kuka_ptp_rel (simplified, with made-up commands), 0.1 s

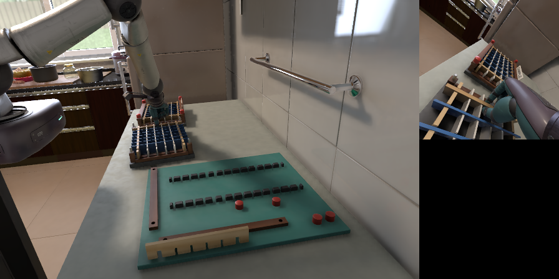R joints -13 67 40 95 17 4 -82, 385 440 56, -1 9 -100, 1 100 9, 0, tips 15 36 125, 16 53 126, 7 44 68, -9 40 60, -20 38 57. Torso joints 739. Base. Camera 490 -651 437, 10 91 -40, 99 -13 -6

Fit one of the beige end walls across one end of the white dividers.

PTP_REL {A1 0.00, A2 -0.15, A3 0.00, A4 0.06, A5 0.04, A6 0.06, A7 0.06}
SET_thumb({thumb_x 0.0, thumb_y -3.2, thumb_z 0.6})
SET_index({index_x -0.1, index_y 3.2, index_z 0.6})
SET_little({little_x -1.0, little_y 0.6, little_z -0.2})
